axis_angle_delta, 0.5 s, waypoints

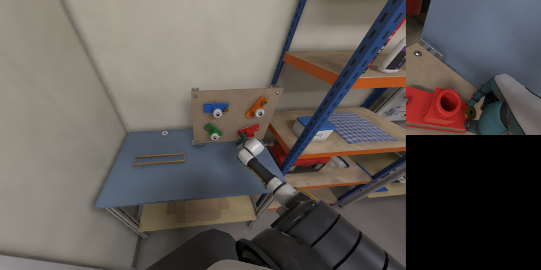R 501 -591 945, 91 -42 -1, -2 -3 -100, 11, tips 10 28 125, 19 63 126, 7 45 75, -9 41 66, -21 39 59. Base. Head -30 42. Camera 64 -47 1544, 64 -37 -67, -50 -87 0

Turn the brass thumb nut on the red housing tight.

position: 0.0 0.0 0.0; rotation: 0.65 -0.74 0.17 0.1; gripper: 1.8; thumb: 0.3 -0.5 0.0; index: -0.1 0.6 0.0; middle: 0.0 0.0 0.0; ring: 0.0 0.0 0.0; little: 0.0 0.0 0.0
base: 0.0 0.0 0.0
